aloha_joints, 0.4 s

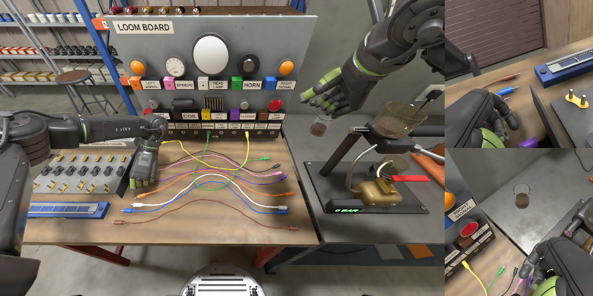R joints 109 56 -72 119 -90 103 -39, 437 -195 317, 27 56 -78, 41 -80 -44, 11, tips 18 28 106, 17 65 107, 6 44 74, -10 40 66, -21 39 60. L joints 93 34 -120 79 -70 103 50, 416 305 15, 0 38 -92, 100 3 1, 11, tips 17 -28 107, 17 -66 108, 6 -43 74, -10 -40 66, -22 -39 59. Torso joints 421. Base. Head 0 47. Camera 103 0 530, 68 0 -73, 0 -100 0
[1.622, 0.594, -2.095, 1.381, -1.221, 1.799, 0.879, 0.12, 0.017, -0.028, 0.107, 0.017, -0.066, 0.108, 0.006, -0.043, 0.074, -0.010, -0.040, 0.066, -0.022, -0.039, 0.059, 1.901, 0.971, -1.260, 2.083, -1.570, 1.804, -0.672, 0.12, 0.018, 0.028, 0.106, 0.017, 0.065, 0.107, 0.006, 0.044, 0.074, -0.010, 0.040, 0.066, -0.021, 0.039, 0.060, 0.421, 0.000, 0.000, 0.000, 0.000, 0.822]

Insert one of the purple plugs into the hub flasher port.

[1.610, 0.597, -2.101, 1.379, -1.235, 1.788, 0.866, 0.12, 0.017, -0.028, 0.107, 0.017, -0.066, 0.108, 0.006, -0.043, 0.074, -0.010, -0.040, 0.066, -0.021, -0.039, 0.059, 1.900, 0.971, -1.261, 2.083, -1.570, 1.804, -0.673, 0.12, 0.018, 0.028, 0.106, 0.017, 0.065, 0.107, 0.006, 0.044, 0.074, -0.010, 0.040, 0.066, -0.021, 0.039, 0.060, 0.421, 0.000, 0.000, 0.000, 0.002, 0.821]
